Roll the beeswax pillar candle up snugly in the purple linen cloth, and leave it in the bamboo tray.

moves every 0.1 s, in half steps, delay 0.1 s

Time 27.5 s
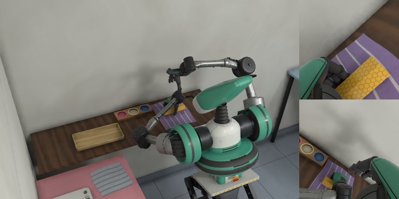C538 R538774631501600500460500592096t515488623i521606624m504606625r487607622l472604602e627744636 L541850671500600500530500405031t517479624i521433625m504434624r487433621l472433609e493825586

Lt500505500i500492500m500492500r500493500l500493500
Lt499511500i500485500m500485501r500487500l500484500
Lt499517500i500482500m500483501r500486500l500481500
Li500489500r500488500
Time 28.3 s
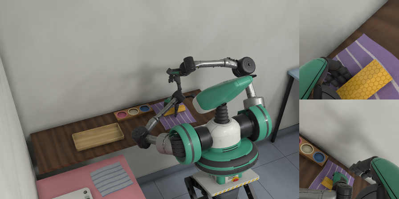C538 R538774631501600500460500592096t515488623i521606624m504606625r487607622l472604602e627744636 L541850671500600500530500405065t515494624i521414625m504414625r487413622l472411609e493825586

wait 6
R501494498 L500494500
R502482497e497492501 L500480500e513500495
R502464494502500501500e497480501 L501462498502500501500e525494488
R502450494e499466494 L499450497e530480484
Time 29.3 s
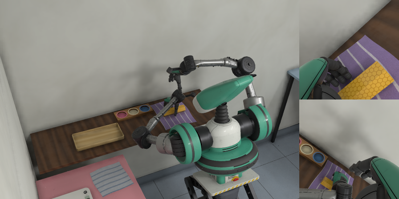C538 R538771631501600500460500592096t515488623i521606624m504606625r487607622l472604602e627744636 L541847671500600500530500405064t515493624i521414625m504414625r487413622l473411609e494825586

R503444495e498460492 L501444496e531472487
R501446498e500458490 L501444498e527466489
R499456502e501460491 L500454500e522464489
R498462503e501462491 L499462502e521466488
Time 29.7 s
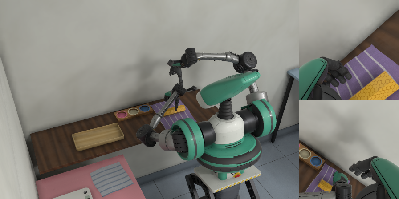C538 R538758630500600501460499592096t515488623i521606624m504606625r487607622l472604602e627733633 L541834671499600501530501405064t515493624i521414625m504414625r487413621l473411609e502818583

R501460503e503462492 L500462500e521466488
R502458501e503460492 L500460500e521464488
R500458500e501460491 L500460500e522464489
R499462502e500462493 L501462498e522468489
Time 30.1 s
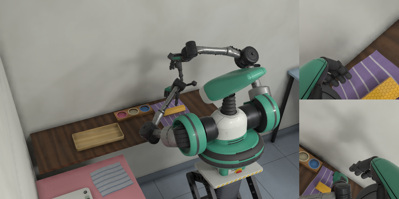C538 R538750631500600501460499592096t515488623i521606624m504606625r487607622l472604602e628727632 L541827671500600501530501405064t515493624i521414625m504414625r487413621l473411609e505812581

R499468504e501466496 L500468500e525472488
R499478504498500499500e501470498 L500478500498500499500e526476487
R498490503e500484500 L500492500e523492491
R499500502e499498502 L500502500e512504496
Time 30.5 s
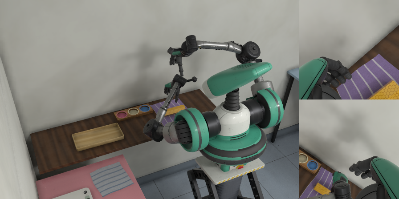C538 R538744631501600500460500592096t515488623i521606624m504606625r487607622l472604602e628720631 L541821671500600500530500405064t515493624i521414625m504414625r487413621l473411609e510806579

hold
hold
hold
Ll500499500
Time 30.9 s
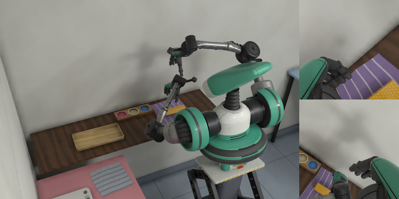C538 R538745632501600500460500592096t515488623i521606624m504606625r487607622l472604602e628720631 L541821671500600500530500405064t515493624i521414625m504414625r487413621l473411609e512806578

Lt500502500i500498500m500504499r500501500
Lt500507501i498491501m500518491r500514497l501505501
L500498500t500514500i496486500m501538471r501536482l504530497
R500498500 Lt500516499i495485499m502537456r502544457l506546478
